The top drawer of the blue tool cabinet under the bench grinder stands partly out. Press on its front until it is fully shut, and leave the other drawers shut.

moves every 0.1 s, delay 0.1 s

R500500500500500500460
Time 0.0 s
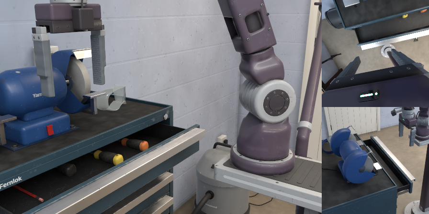C516 R459536405500600500559500581110e521463405

R504505504500500500460
R511513509500500500460
R520523515500500500460
R527531520500500500460
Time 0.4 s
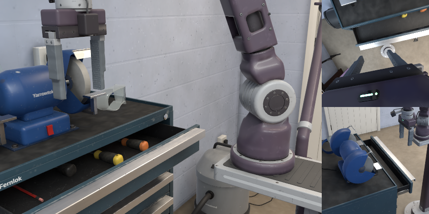C516 R463541408500600500559500581070e524462406

R532537524500500500460
R533540526500500500460
R534542526500500499460
R534543526500500499472
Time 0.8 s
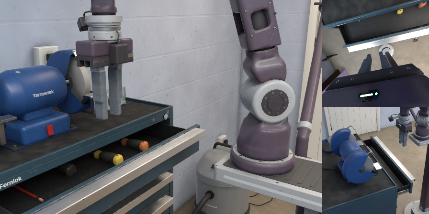C516 R475557418500600499559501581007e529460409

R533544525
R531545525
R528546524
R525546523
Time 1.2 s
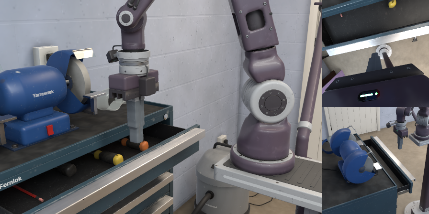C516 R488576428500600499559501581000e525462412

R519543520
R513538517
R507530513
R503521509
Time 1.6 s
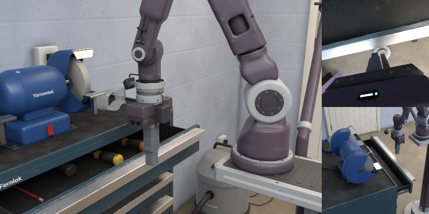C516 R494591435501600499559501581000e512467418

R501512505
R500505502
hold
hold
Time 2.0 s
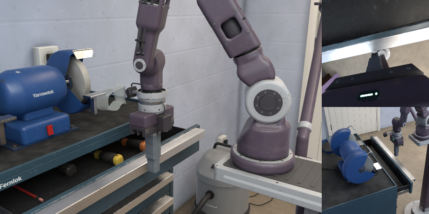C516 R494594436501600499559500581000e509470420

hold
R496500503
R492500506501500501500
R486500510502500502500
R481500514502500503500
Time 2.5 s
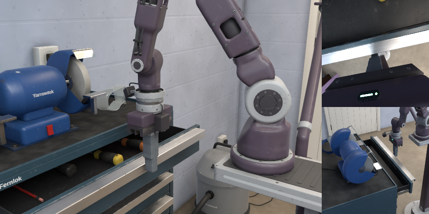C516 R492594438500600500559500581000e508470420

R472500520503500504500
R469500523503500505500
R467501524504500505500
R466500524504500505500
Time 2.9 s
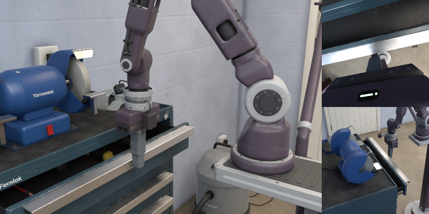C516 R481595446495600504559500581000e504473423

R469500522504500505500
R474500519503500505500
R480500514
R485500511501500502500
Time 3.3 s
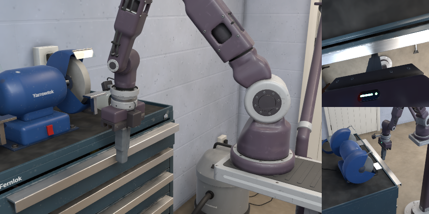C516 R471595453490599507559500581000e501476425

R490500507501500502500
R494500504
hold
hold
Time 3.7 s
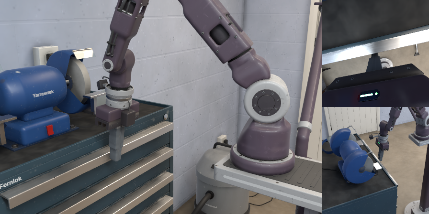C516 R468595455489599508559500581000e500476426

hold
R506499496500500500540
R514497490500500500540
R524491482500500500540
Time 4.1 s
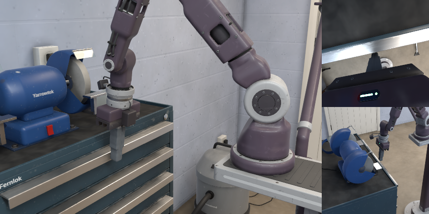C516 R470594453489599508559500581002e501475425

R530485478500500500540
R529479478500500500540
R526477481500500499540
R520479486500500499540
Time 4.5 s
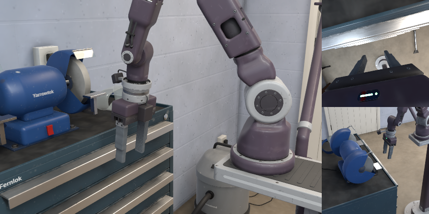C516 R481587445488599509559500581082e512467417

R514484490500500499528
R507491494
R503497498
hold
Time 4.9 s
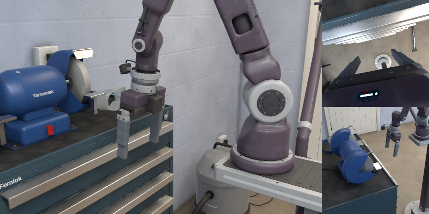C516 R485582443489599509559500581110e518464414

hold
hold
hold
hold
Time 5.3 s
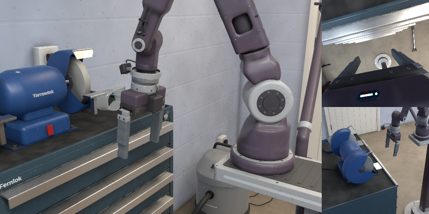C516 R485582443489599509559500581110e518464414

hold
hold
hold
hold
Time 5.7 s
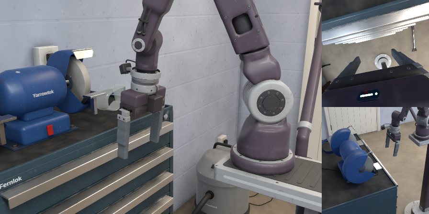C516 R485582443489599509559500581110e518464415

done
